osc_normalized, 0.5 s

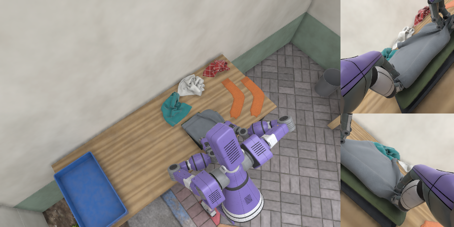R 381 -274 56, 34 2 -94, 92 19 34, 0, tips 19 45 122, 22 61 126, 4 59 125, -13 53 122. L 376 -68 58, 34 1 -94, -89 32 -32, 0, tips 19 -43 122, 21 -60 127, 4 -56 125, -12 -50 122. Base. Camera -62 449 1983, 37 -21 -90, -58 -82 -5

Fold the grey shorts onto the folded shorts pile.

[-0.019, -0.003, -0.031, 0.000, 0.000, 0.000, 1.00, -0.001, 0.006, -0.004, 0.000, 0.000, 0.000, 0.000, 0.000, 0.000, 0.000, 0.000, 0.000, -0.018, -0.002, -0.028, 0.000, 0.000, 0.000, 1.00, 0.000, 0.000, 0.000, 0.000, 0.000, 0.000, 0.000, 0.000, 0.000, 0.000, 0.000, 0.000, 0.000, 0.000, 0.000]
